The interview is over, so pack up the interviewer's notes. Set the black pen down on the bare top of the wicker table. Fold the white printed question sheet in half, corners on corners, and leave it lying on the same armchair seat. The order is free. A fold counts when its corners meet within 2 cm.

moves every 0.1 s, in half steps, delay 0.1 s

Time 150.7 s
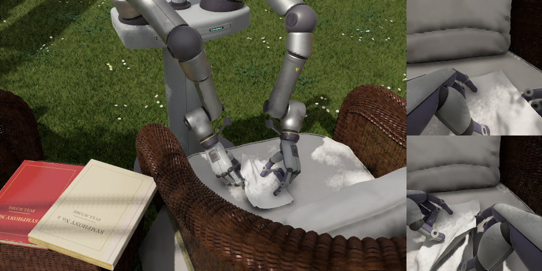C539 R528734477561579508504507400044t517505637i527595638m505535596r489530586 L554733468449584482458494590044t516494637i527404638m505464599r489469588

L500502500504498501500t500501500
L503502500
L507502501502498501500
L510502504
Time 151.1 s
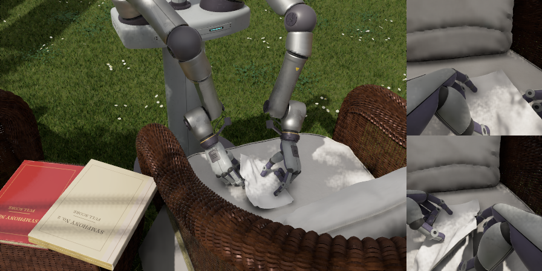C539 R528734477561579508504507400044t517505637i527595638m505535597r489530586 L554733468448584483457491590044t516494637i527404638m505464599r489469588

L513502503500496500500t501501500i500499501
L515502505
L516502506503496500500
L516502506503494500500i500498500
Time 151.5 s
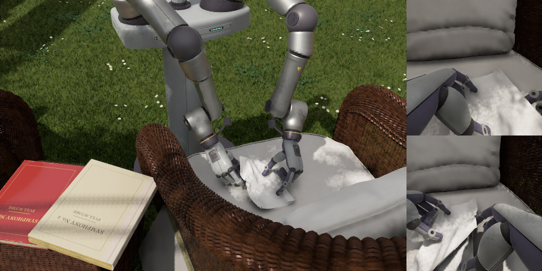C539 R528734477561579508504507400044t517505637i527595638m506535597r489530586 L556733469448584482456492589045t518495637i527404639m505464599r489469588

L515504505t499500500i500499500m500500499r500500499
L511504502m500501498r500500498
L509504502m500501497
Lr500501498
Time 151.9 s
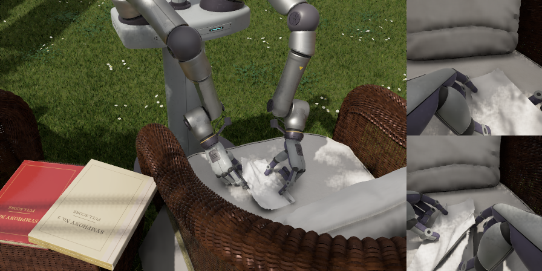C539 R528734477561579508504507400044t517505637i527595638m506535597r489530586 L558733469449584482454491588044t518495637i527405639m506464597r489469587

hold
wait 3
L500496500
L497488500
L494472500
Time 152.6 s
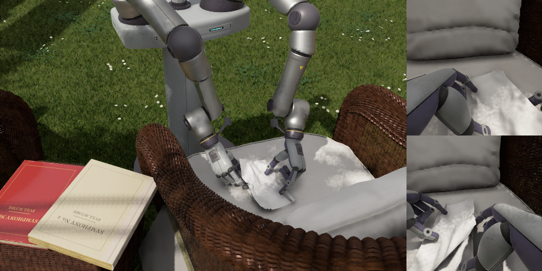C539 R528734477561579508504507400044t517505637i527595638m506535597r489530586 L558732470449584482454491588045t517495637i527404639m506465596r489470585

L493458499500498500500
L495448503
L496448510
L499464510i500497500m500499503r500499503
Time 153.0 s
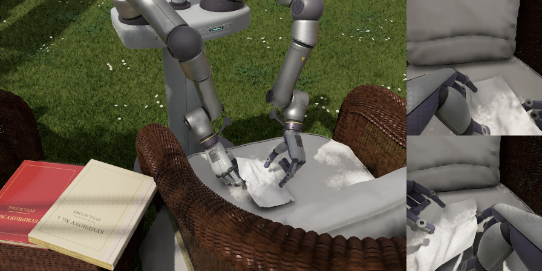C539 R528734477561579508504507400044t517505637i527595638m506535597r489530586 L557724470449584481453491588045t517495637i527404639m505465596r489470585

Li500498500m500500501r500499502
Lr500500501
R500500500500500500500 L500500500m500500499r500500499
Lm500500499r500500498
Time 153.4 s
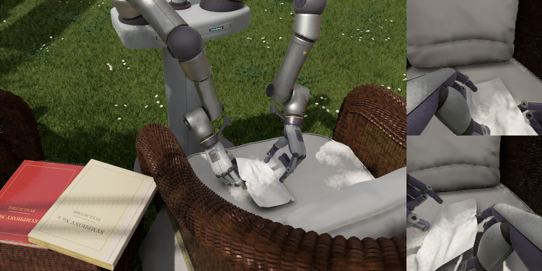C539 R528734477561579508504507400044t517505637i527595638m505535597r489530586 L557720471449584481453491588046t517495637i527402639m505464597r489470587

Lm500500499
hold
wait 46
R497498500
R492492501
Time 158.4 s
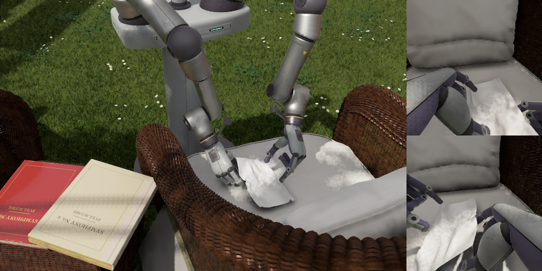C539 R528734477561579508504507400043t517506637i526595638m505535597r489530586 L557719471449584481453491588046t517495637i527402639m506464596r489470585

R482488503
R472486505
R467486508t499498500i500502500m500501502r500501502
R464488514
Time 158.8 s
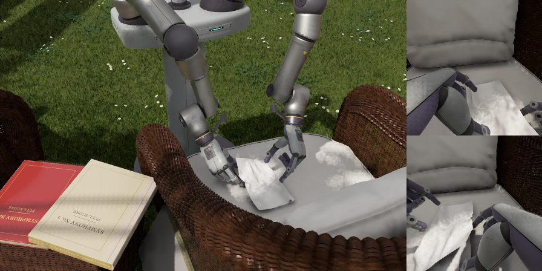C539 R524731478561579508504507400041t517507637i526595638m506535597r489530587 L557719471449584481453491588046t517495637i527402639m505464596r489470585

R478492510i500501500
hold
hold
R500500500
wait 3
R475488532
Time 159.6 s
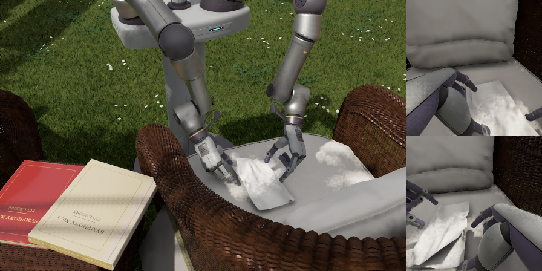C539 R520730480561579508504507400044t516506637i527596638m505536599r489531588 L557719471449584481453491588046t517495637i527402639m506464596r489470585

R456478560
R464482551
R483492525
R494498510
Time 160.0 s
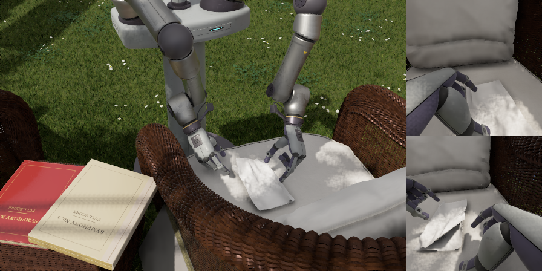C539 R513727488561579508503507400044t516506637i527596638m506536599r489531588 L557719471449584481453491588046t517495637i527402639m505464596r489470585

hold
hold
hold
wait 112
L499496502498504499500
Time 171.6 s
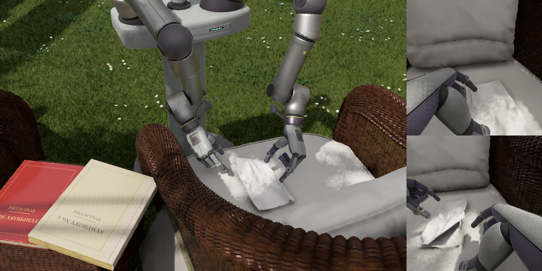C539 R513726489561579508504507400044t516506637i527596638m506536599r489531588 L557719471449584481453491588046t517495637i527402639m506464596r489470585

L498492506495508496500
L496488510492512491500
L494484513488518487500
L491478516485524484500
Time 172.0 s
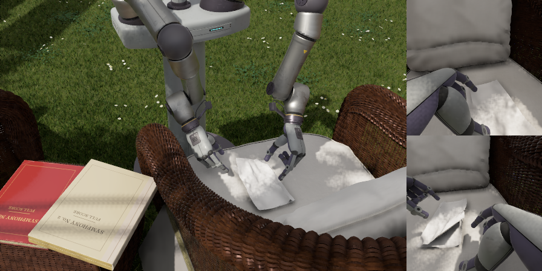C539 R513726489561579508504507400044t516506637i527596638m506536599r489531588 L556718473451585481457496590046t517495637i527402639m505464596r489470585

L490474518483526483500
L490474518482528481500
L490478518482528481500
L490482518482528481500
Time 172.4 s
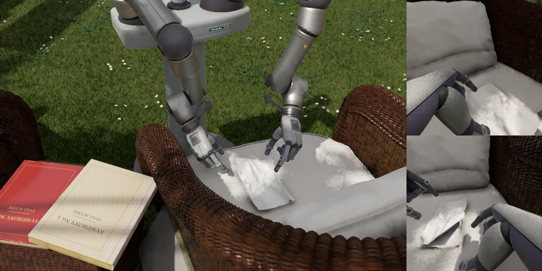C539 R513726489561579508504507400044t516506637i527596638m505536599r489531588 L555713476459589479476512596046t517495637i527402639m505464596r489470585

L491488519483528483500
L491496519483528483500
L491502516482528481500
L491504516483526483500
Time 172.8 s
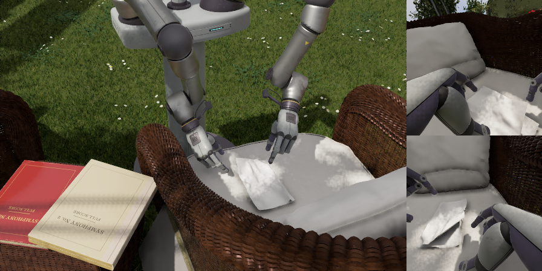C539 R513726489561579508504507400044t516506637i527596638m506536599r489531588 L553710480468591475499526596046t517495637i527402639m505464596r489470585

L491502519483526483500
L491502519483528480500
L493504518483528480500
L493504518483528483500
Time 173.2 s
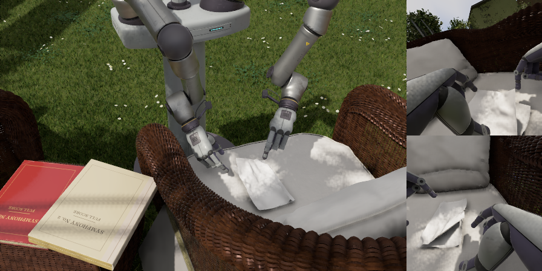C539 R513726489561579508504507400044t516506637i527596638m505536599r489531588 L551711483476592469524537590046t517495637i527402639m505464596r489470585

L493504518483528483500
L493504518483528483500
L493504518482528481500
L493504518482526481500
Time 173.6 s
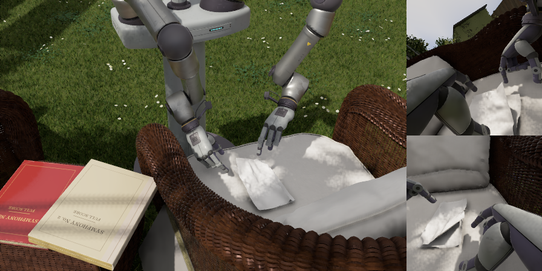C539 R513726489561579508504507400044t516506637i527596638m505536599r489531588 L550711487481590461547543577046t517495637i527402639m505464596r489470585

L493504518483526483500
L493504518484528481500
L494504516484528481500
L494502516482528481500
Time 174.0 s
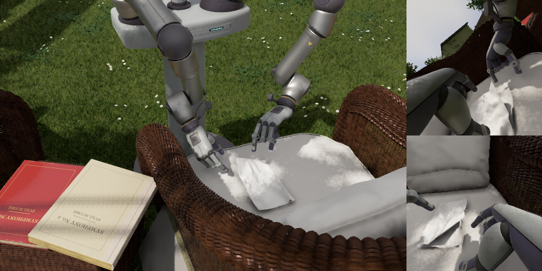C539 R513726489561579508504507400044t516506637i527596638m505536599r489531588 L548712491485587453568543559046t517495637i527402639m505464596r489470585

L494504519482528481500
L493504518483528483500
L493504518483528483500
L494504516482526481500
